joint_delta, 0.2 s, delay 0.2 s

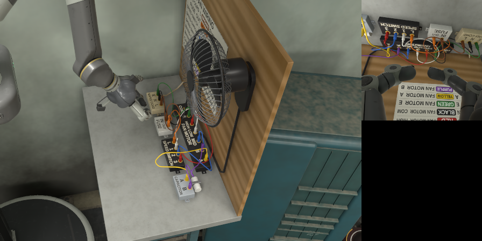R joints -20 44 -22 140 155 47 101, 548 -14 200, 62 -2 -79, 2 100 0, 19, tips 0 -22 158, 30 125 157, 0 20 160, -30 125 157. Torso joints 958. Base. Camera 223 -960 1211, 30 62 -73, 93 -37 7

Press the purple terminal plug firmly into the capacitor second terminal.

done
